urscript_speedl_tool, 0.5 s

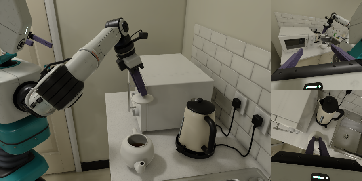R 22 365 731, 33 94 12, 37 -1 -93, 18. L -463 248 1010, 89 32 -33, -24 -30 -92, 128. Camera 671, 0 45 90, 100 1 0

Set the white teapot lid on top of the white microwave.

speedl(in_tool([0.157, -0.169, -0.015, 0.03, -0.01, -0.09]), a=5) # right
rq_move(255) # right
speedl(in_tool([0.000, 0.000, 0.000, 0.00, 0.00, 0.00]), a=5) # left
rq_move(0) # left
